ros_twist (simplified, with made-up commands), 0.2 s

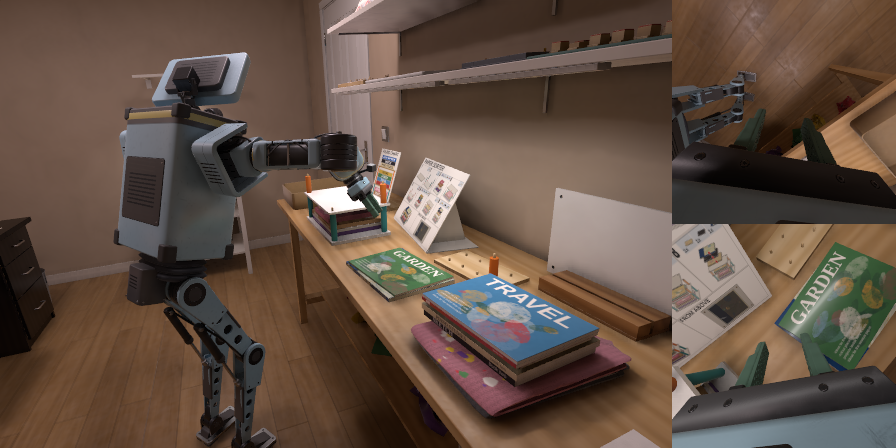R 395 -507 156, 18 -54 -82, -94 -33 1, 46. L 361 299 292, 0 -2 -100, 100 -2 0, 50. Base. Camera -669 -1200 535, 73 61 -31, 62 -78 -7

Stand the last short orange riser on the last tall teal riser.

right_twist: {linear: {x: -0.052, y: -0.224, z: -0.046}, angular: {x: 0.00, y: -0.03, z: -0.15}}
right_gripper: {position: 0.046}
left_twist: {linear: {x: 0.000, y: 0.000, z: 0.000}, angular: {x: 0.00, y: 0.00, z: 0.00}}
left_gripper: {position: 0.050}
cmd_vel: {linear: {x: 0.000, y: 0.000}, angular: {z: 0.00}}
